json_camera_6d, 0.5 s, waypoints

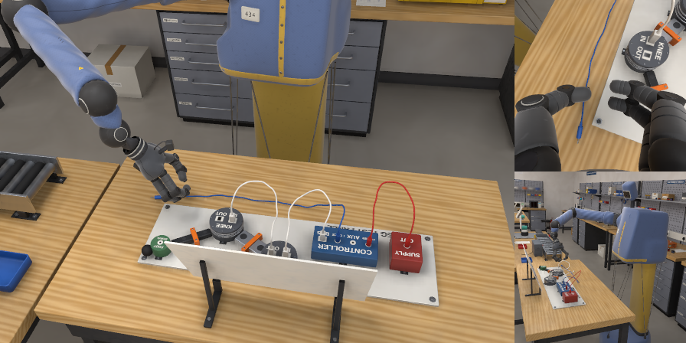R -209 41 1344, 58 53 62, 9 72 -69, 27, tips 0 -25 158, 15 24 160, -15 24 160. Base. Camera 1028, -5 -73 -68
{"arm": {"position": [-0.209, 0.041, 1.344], "rotation": [0.813, -0.451, -0.367, 0.086, 0.718, -0.691], "gripper": 0.027, "thumb": [0.000, -0.025, 0.158], "index": [0.015, 0.024, 0.160], "middle": [-0.015, 0.024, 0.160]}, "base": [0.000, 0.000, 0.000]}

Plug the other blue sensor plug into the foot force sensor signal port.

{"arm": {"position": [-0.259, 0.045, 1.404], "rotation": [0.997, -0.081, -0.012, 0.046, 0.683, -0.729], "gripper": 0.027, "thumb": [0.000, -0.026, 0.158], "index": [0.015, 0.024, 0.160], "middle": [-0.015, 0.024, 0.160]}, "base": [0.000, 0.000, 0.002]}
